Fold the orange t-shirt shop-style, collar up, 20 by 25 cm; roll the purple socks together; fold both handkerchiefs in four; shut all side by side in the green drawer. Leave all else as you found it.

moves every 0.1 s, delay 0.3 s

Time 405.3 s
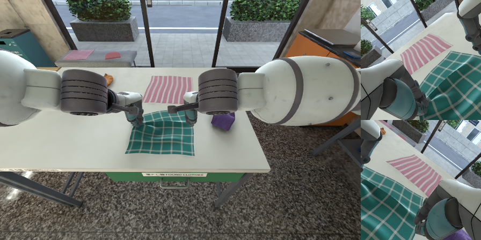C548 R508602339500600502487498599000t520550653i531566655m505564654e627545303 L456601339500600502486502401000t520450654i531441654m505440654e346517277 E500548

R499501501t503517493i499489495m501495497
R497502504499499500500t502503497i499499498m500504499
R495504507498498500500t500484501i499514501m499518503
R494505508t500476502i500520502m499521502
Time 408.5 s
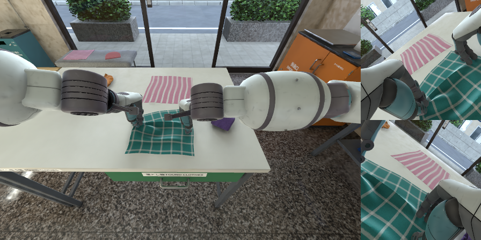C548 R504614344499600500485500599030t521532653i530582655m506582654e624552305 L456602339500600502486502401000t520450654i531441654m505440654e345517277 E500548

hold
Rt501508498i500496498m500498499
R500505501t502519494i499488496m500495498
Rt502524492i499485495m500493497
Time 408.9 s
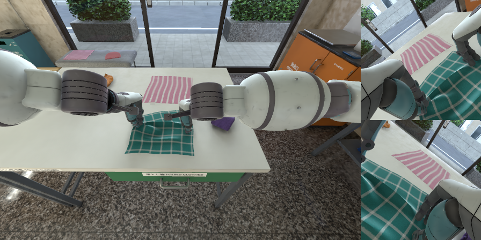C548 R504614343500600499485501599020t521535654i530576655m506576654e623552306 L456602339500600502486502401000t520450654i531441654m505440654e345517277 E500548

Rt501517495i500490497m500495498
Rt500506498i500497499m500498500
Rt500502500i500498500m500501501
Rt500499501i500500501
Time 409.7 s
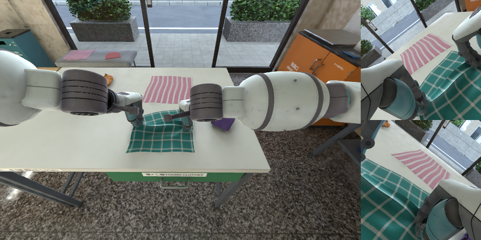C548 R504615343500600500485500599000t522550650i530566652m506570652e623552305 L456602339500600502486502401000t520450654i531441654m505440654e345517277 E500548

Rt500495502i500503501
Rm500500501
hold
Rt500497501
R500501500t500494501i500503501m500504501
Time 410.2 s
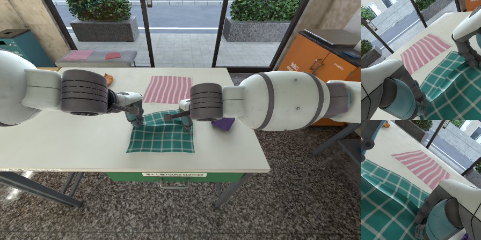C548 R504614344500600500485500599003t522546652i530569654m506571654e623552306 L456602339500600502486502401000t520450654i531441654m505440654e345517277 E500548

R501497500t500485501i500514501m500513501
R501493501t500477501i500524501m500519500
R500489501t500479500i500523500
R500488502m500515500e501491501
R500488503m500509500e501491501
R500490504e500492501
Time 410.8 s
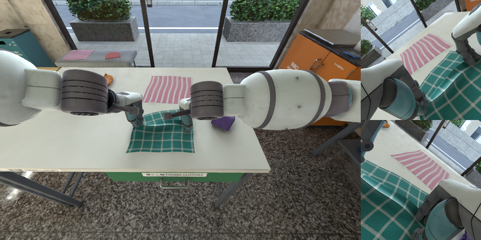C548 R504613344500600500485500599028t522533654i530581655m506582655e623551305 L456602339500600502486502401000t520450654i531441654m505440654e345516277 E500548

R500493503
R500495504
R500496504
R500498503
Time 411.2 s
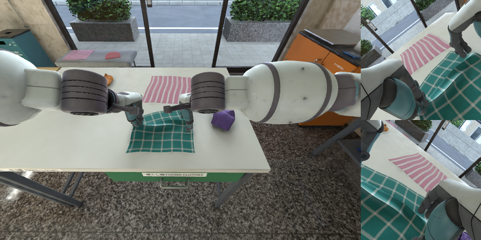C548 R504608345500600500485500599056t521520653i530596655m506596655e623548306 L456602339500600502486502401000t520450654i531441654m505440654e346516277 E500548

R500499502
R500500502
R500501502
hold
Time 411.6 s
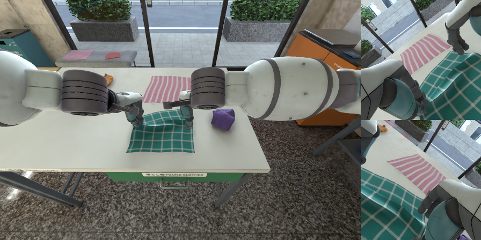C548 R504607346500600500485501599056t521519653i530596655m506596655e623547306 L456602339500600502486502401000t520450654i531441654m505440654e346517277 E500548

R500502500
R500502500
R500503500
hold
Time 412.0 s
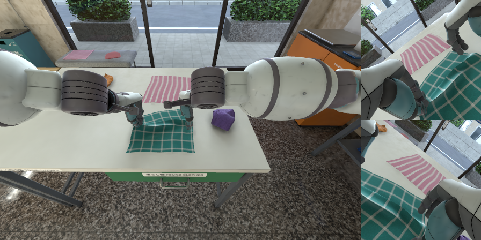C548 R504607347500600500485501599056t521519653i530596655m506596655e623547306 L456602339500600502486502401000t520450654i531441654m505440654e346517277 E500548

hold
Rt500501500
R500502499t500497500i500504500m500503500
R500504498499500500500t500494500i500507500m500507500
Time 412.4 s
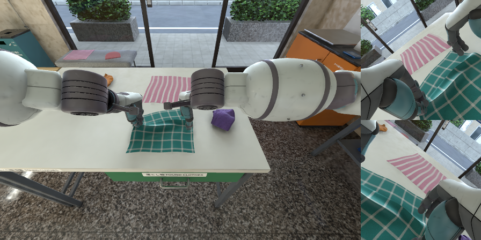C548 R504608347500600500485501599056t521519653i530596655m506596655e623548306 L456602339500600502486502401000t520450654i531441654m505440654e346517277 E500548

R500507498m500506500
R500509498
R500509499
R500508500
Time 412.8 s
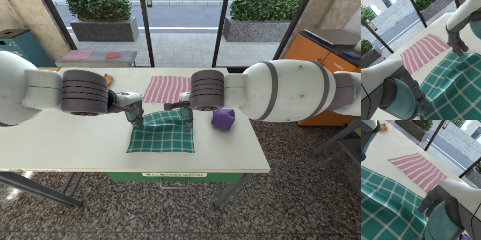C548 R504609346500600499485501599064t521516653i530601655m506601655e623548306 L456602339500600502486502401000t520450654i531441654m505440654e345517277 E500548

R500508500
R499507500
R499506500e500499501
R500505500e501500500
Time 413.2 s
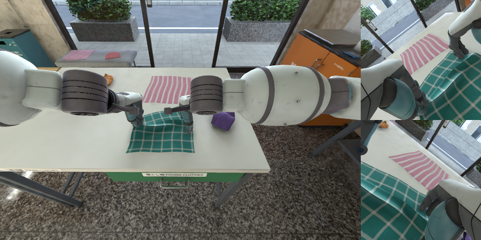C548 R504613346500600499485501599068t521514653i530603655m506603654e623550306 L456602339500600502486502401000t520450654i531441654m505440654e346517277 E500548

Re502502499
R500503500
R500503500
hold
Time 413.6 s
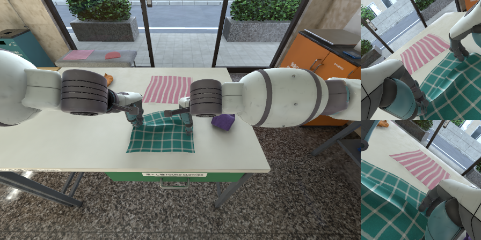C548 R504614346500600499485501599068t521514653i530603655m506602654e623551306 L456602339500600502486502401000t520450654i531441654m505440654e346517277 E500548

Rt500504500i500499500m500499501
Rt500507500i500495500m500495500
Rt500510500i500492500m500492500
Rt500511500i500489500m500489500
Rt500511500i500488500m500489500
Rt500510500i500488500m500489500
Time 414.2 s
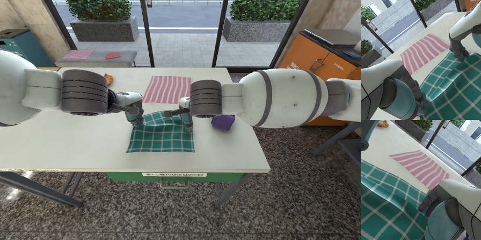C548 R504614346500600500485500599064t521516653i530601655m506601654e623551306 L456602339500600502486502401000t520450654i531441654m505440654e346517277 E500548

Rt500501500i500496500m500501500
Rt501510498i500491498m500496499
Rt502523494i500484496m500492498
Rt503531490i500478494m500487497
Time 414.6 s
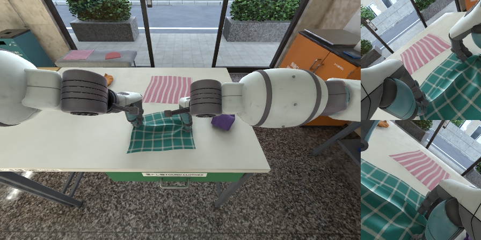C548 R504614346500600499485501599040t521528653i530589655m506588654e623551306 L456602339500600502486502401000t520450654i531441654m505440654e346517277 E500548

Rt503525491m500490497
Rt501511497i500491498m500493499
Rt500503500i500496499m500497500
Rt500497502i500498500m500500501
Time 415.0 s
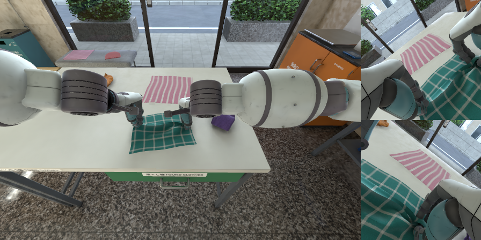C548 R504615346500600499485501599007t523549648i530573651m506580652e623551306 L456602339500600502486502401000t520450654i531441654m505440654e345516277 E500548

Rt499495503i500499501m500500502
Rt499493503i500501501
Rt499494503i500502502
Rt500495502
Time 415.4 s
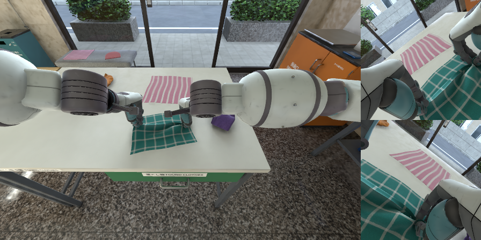C548 R504615346500600499485501599001t523552648i530572652m506575652e623551306 L456602339500600502486502401000t520450654i531441654m505440654e345516277 E500548

Rt500496501
Rt500497501m500500501
Ri500502501
Rt500498501
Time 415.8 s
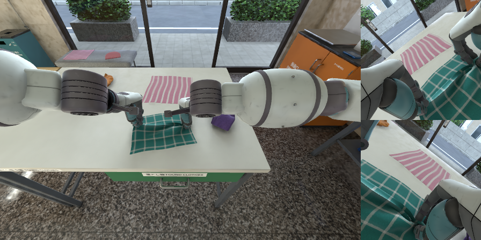C548 R504615346500600499485501599008t522545652i530572653m506574653e623551306 L456602339500600502486502401000t520450654i531441654m505440654e345516277 E500548

Rt500498501i500502501
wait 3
Rt500505498i500497499m500498499
Rt502516495i500490497m500494498
Rt503526490i500483494m501491496
Rt503524490i499485494m501491497
Rt503524490i499485493
Ri499484493m500492497
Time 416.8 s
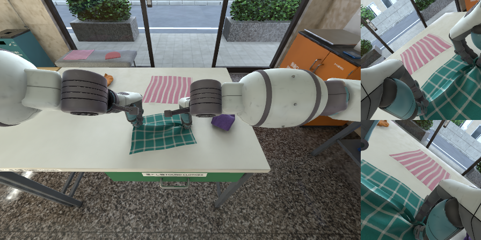C548 R504615346500600499485501599003t522548651i530569653m506572653e623551306 L456602339500600502486502401000t520450654i531441654m505440654e345516277 E500548

Rt503524490i500483493
Rt503524490m500491496
Rt503525490
hold
Rt503525489i499482492
Ri499481492m501491496
Rt503525489
